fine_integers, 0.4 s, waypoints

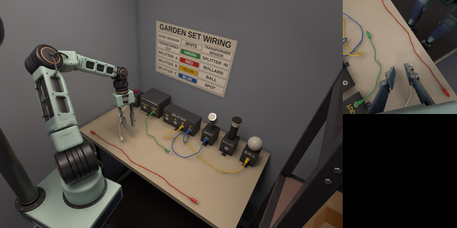R 465 105 113, -12 -22 -97, -87 50 -1, 32. Base. Camera -257 -420 857, 74 29 -60, 40 -91 6
46504,10538,11309,14559,-25242,1971,3164,0,0,0

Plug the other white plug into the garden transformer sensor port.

43937,14591,7466,11937,-26425,1607,3164,17,-3,-5
